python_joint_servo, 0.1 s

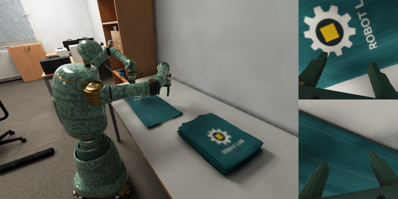R joints 102 22 -83 73 -132 118 -25, 611 -129 98, -4 1 -100, 59 -81 -4, 68. L joints 133 31 -120 115 131 -79 62, 461 124 101, -3 -1 -100, -58 -81 2, 69. Torso joints 197. Base. Camera 59 -1014 623, 38 79 -48, 88 -47 -9
right.servo_j([1.787, 0.390, -1.446, 1.271, -2.300, 2.061, -0.444])
right.gripper.move(0.068)
left.servo_j([2.318, 0.536, -2.091, 2.013, 2.280, -1.387, 1.075])
left.gripper.move(0.069)
torso.move(0.197)
base.move(0.000, 0.000, 0.000)

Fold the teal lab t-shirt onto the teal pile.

right.servo_j([1.761, 0.334, -1.419, 1.274, -2.335, 2.061, -0.241])
right.gripper.move(0.071)
left.servo_j([2.338, 0.436, -2.101, 2.042, 2.258, -1.305, 1.299])
